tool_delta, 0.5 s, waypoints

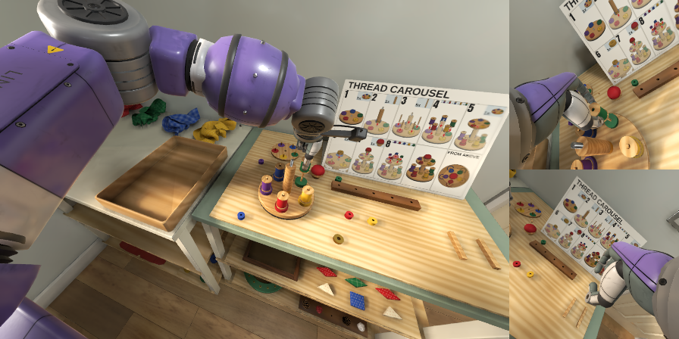R 466 204 199, 0 100 0, 17 0 99, 12, tips 17 28 106, 18 66 108, 6 43 74, -10 40 66. L 147 313 368, -1 100 -1, -34 -1 -94, 14, tips 16 -26 125, 16 -65 126, 7 -44 63, -10 -43 56. Base. Head 20 43. Camera 436, 0 68 73, 100 0 0

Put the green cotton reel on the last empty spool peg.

R500500500500500500501t500500500i499500500m500500500r500500500 L500500533500500500486t501490498i501509498r500500500 B500500500
